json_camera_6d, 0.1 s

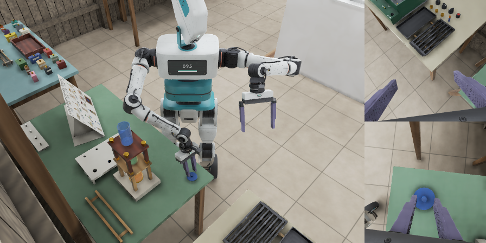R 49 274 1598, 16 79 59, -76 48 -44, 38. L 347 26 1334, 9 96 27, -99 12 -8, 128. Base. Camera 2112, -3 -70 -72
{"right": {"position": [0.049, 0.274, 1.598], "rotation": [0.632, 0.375, -0.678, -0.758, 0.481, -0.441], "gripper": 0.038}, "left": {"position": [0.347, 0.026, 1.334], "rotation": [0.104, 0.262, -0.960, -0.990, 0.116, -0.076], "gripper": 0.128}, "base": [0.000, 0.000, 0.000]}

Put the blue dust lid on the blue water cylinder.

{"right": {"position": [0.052, 0.286, 1.610], "rotation": [0.636, 0.373, -0.676, -0.755, 0.483, -0.443], "gripper": 0.038}, "left": {"position": [0.347, 0.026, 1.334], "rotation": [0.105, 0.262, -0.959, -0.990, 0.116, -0.076], "gripper": 0.128}, "base": [0.000, 0.000, 0.000]}
